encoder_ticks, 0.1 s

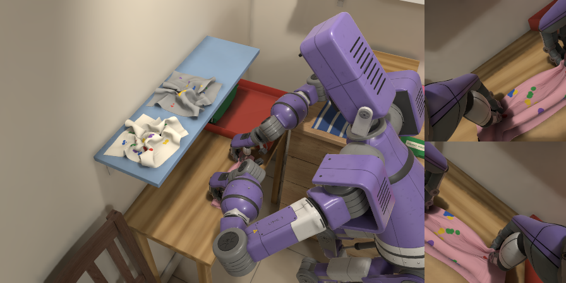R joints 94 32 -85 116 27 -81 77, 498 -24 16, 2 1 -100, 99 13 2, 0, tips 16 42 122, 21 56 125, 5 55 124, -12 53 122. L joints 94 53 -87 128 25 -80 86, 475 148 17, 3 0 -100, -100 -8 -3, 0, tips 14 -39 125, 23 -49 125, 3 -49 126, -13 -47 121. Torso joints 342. Base. Camera 37 833 1168, 38 -56 -73, -85 -53 -4
3114,2417,1085,3368,2352,1123,2926,0,16,42,122,21,56,125,5,55,124,-12,53,122,3114,2651,1059,3502,2337,1140,3022,0,14,-39,125,23,-49,125,3,-49,126,-13,-47,121,342,0,0,2048

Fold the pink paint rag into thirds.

3113,2417,1085,3367,2352,1124,2925,0,17,55,117,20,46,121,5,52,123,-12,52,122,3110,2651,1056,3499,2334,1143,3023,0,17,-61,115,20,-37,120,4,-41,121,-13,-47,121,342,0,0,2048
